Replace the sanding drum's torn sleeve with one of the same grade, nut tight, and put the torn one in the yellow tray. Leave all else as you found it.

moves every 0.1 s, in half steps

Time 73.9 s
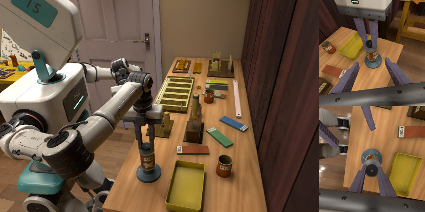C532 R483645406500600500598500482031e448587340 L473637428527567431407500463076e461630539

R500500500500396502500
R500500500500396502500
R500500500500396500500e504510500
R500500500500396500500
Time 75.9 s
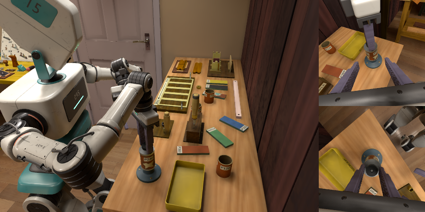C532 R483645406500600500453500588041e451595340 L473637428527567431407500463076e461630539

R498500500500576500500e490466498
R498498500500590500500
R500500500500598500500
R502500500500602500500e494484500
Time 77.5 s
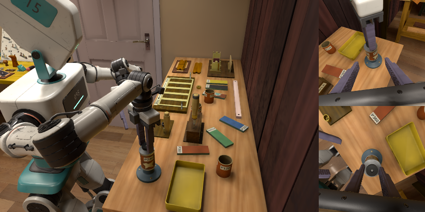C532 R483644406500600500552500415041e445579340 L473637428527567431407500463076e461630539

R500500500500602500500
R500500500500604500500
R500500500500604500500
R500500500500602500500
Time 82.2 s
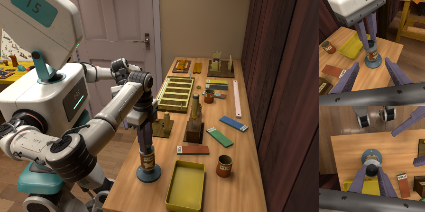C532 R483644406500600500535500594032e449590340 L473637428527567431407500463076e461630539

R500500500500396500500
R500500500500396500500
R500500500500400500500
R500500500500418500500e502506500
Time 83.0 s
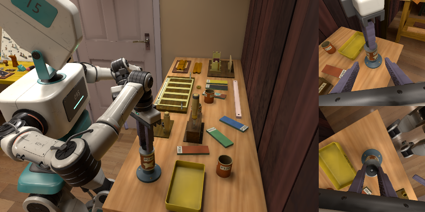C532 R483644406500600500435500576032e450593340 L474637428527567431407500463076e461630539

hold
R500500500500500500500
hold
hold
hold
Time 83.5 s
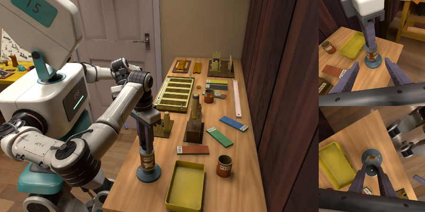C532 R483644406500600500435500576032e450594340 L473637428527567431407500463076e461630539

R500496500500504500510
R498492500500508500500
R498492500500520500500
R500494500500536500500
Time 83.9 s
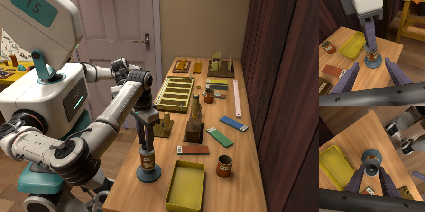C532 R482643406500600500444500583042e450593340 L473637428527567431407500463076e461630539

R500500500500556500500
R500502500500574500500
R500502500500590500500
R500502500500600500500e494484498
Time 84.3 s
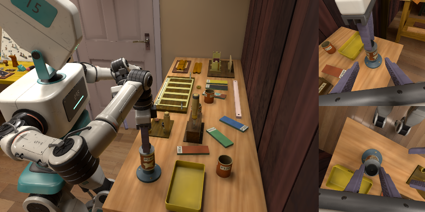C532 R483643406500600500492500600042e450591340 L473637428527567431407500463076e461630539

R500502500500602500500
R500500500500602500500
R500500500500602500500
R500500500500604500500e492482498
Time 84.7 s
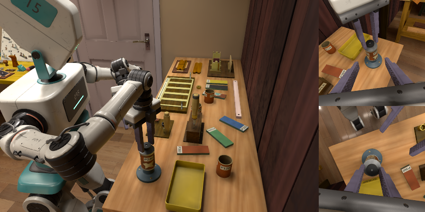C532 R483643406500600500572500569042e449588340 L473637428527567431407500463076e461630539

R500502500500604500500
R500500500500602500500
R500502500500602500500
R500500502500604498500e492480500
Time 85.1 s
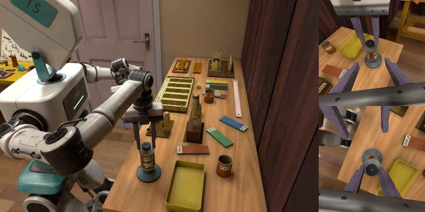C532 R483644406500600500600500497042e447585340 L473637428527567431407500463076e461630539

R500500500500604498500
R500500500500602500500
R500502500502602500500
R500502500500604500500e490478502
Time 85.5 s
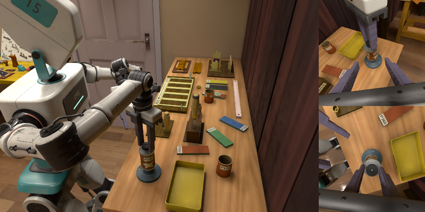C532 R483644406500600500568500427042e446581340 L473637428527567431407500463076e461630539

R500500500500604500500
R500500500500602500500
R500500500500602500500
R500500500500602500500
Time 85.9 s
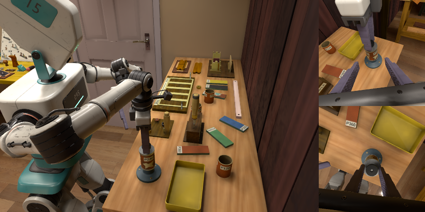C532 R483644406500600500496500400042e444577341 L473637428527567431407500463076e461630539

R500500502500604500500e490474508
R500502500498604500500
R500500500500602500500
R500500500500602500500
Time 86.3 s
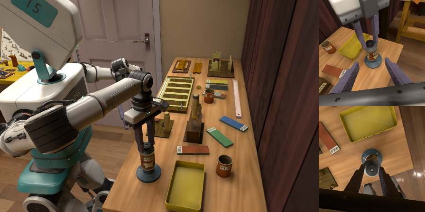C532 R483644406500600500426500433042e442572343 L473637428527567431407500463076e461630539

R498502500500604500500
R500502500500600500500
R500500500500580500500e490476512
R500500500500558500500
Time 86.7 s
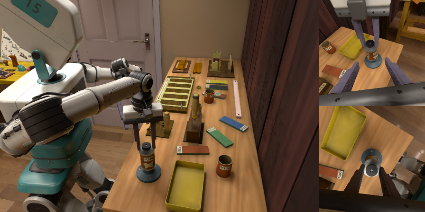C532 R483644406500600500400500494042e440567344 L473637428527567431407500463076e461630539

R500500500500532500500
hold
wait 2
R500500500500498500486
hold
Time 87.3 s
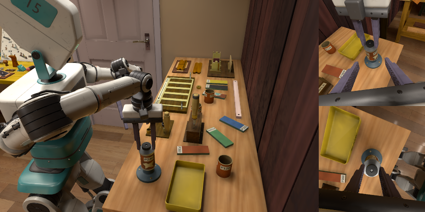C532 R483644406500600500400500502042e439566345 L473637428527567431407500463076e461630539

hold
hold
hold
hold
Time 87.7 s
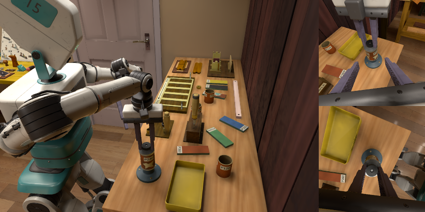C532 R483644406500600500400500502033e439566345 L473637428527567431407500463076e461630539

R498500500500492500500
R498500500500476500494
R498500500500454500500
R498500500500434500500
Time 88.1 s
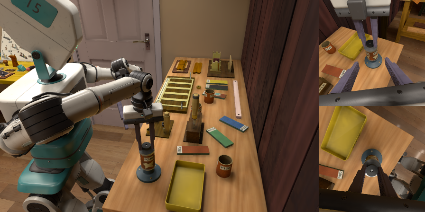C532 R483644406500600500401500483032e440568344 L473637428527567431407500463076e461630539

R498500500500416500500
R498500500500404500500
R498500500500398500500
R500500500500396500500e508518494
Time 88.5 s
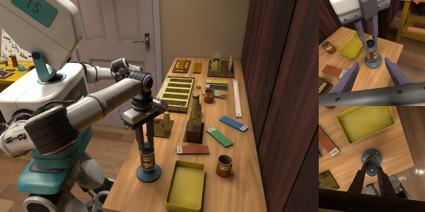C532 R483644406500600500436500423032e442573342 L473637428527567431407500463076e461630539

R500500500500398500500
R500498500500398500500
R500498500500396500500
R500498500500396500500
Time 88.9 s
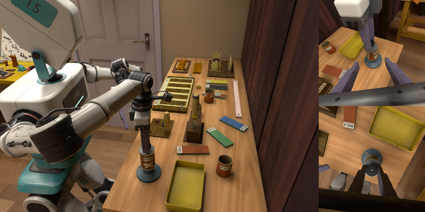C532 R483644406500600500510500400032e444577341 L473637428527567431407500463076e461630539

R500498500500396500500e506514498
R500498500500396500500
R500498502500396500500
R500498502500396500500
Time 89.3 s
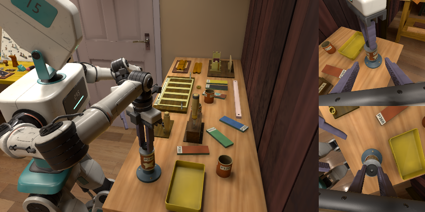C532 R483644405500600500578500438032e446581340 L473637428527567431407500463076e461630539

R500498502500396500500
R498498502500398500500e504512498
R498498502500398500500
R498498502500396500500
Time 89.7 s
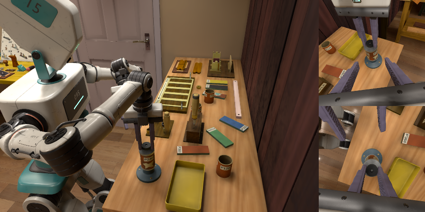C532 R483644405500600500600500502032e447585340 L474637428527567431407500463076e461630539

R498498502500396500500
R498498502500396502500e504510500
R498498502500396502500
R498498502500396500500
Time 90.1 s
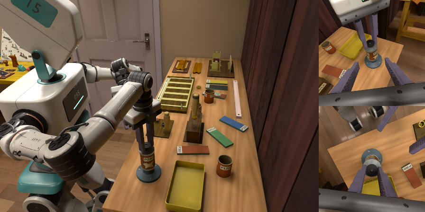C532 R483644406500600500561500579032e449588340 L473637428527567431407500463076e461630539

R498498502500396500500
R498498500500396502500
R498498500500396502500e504508502
R498498500500396500500
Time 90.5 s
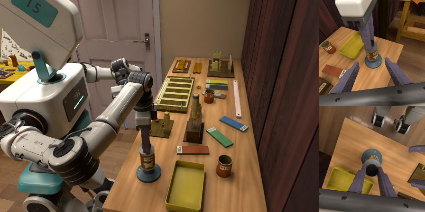C532 R483644406500600500486500599032e450592340 L474637428527567431407500463076e461630539

R498498500500408500500
R498498500500430500500
R498496500500456500500
R498492500500480500500
